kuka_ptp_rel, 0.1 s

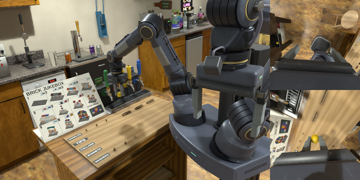R joints -31 33 -92 105 26 60 62, 330 -455 186, 0 1 -100, -78 62 0, 26. L joints -18 -5 -21 79 -22 104 17, 331 370 428, 0 0 -100, 42 -91 0, 110. Torso joints 516. Base. Camera 631 677 674, -31 -87 -38, -93 36 -8

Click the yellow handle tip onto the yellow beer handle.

R: PTP_REL {A1 3.92, A2 -1.24, A3 -0.07, A4 -2.92, A5 -0.49, A6 2.12, A7 -2.88}
R: GRIP(9.9)
L: PTP_REL {A1 0.00, A2 0.10, A3 -0.01, A4 -0.16, A5 0.03, A6 0.08, A7 -0.04}
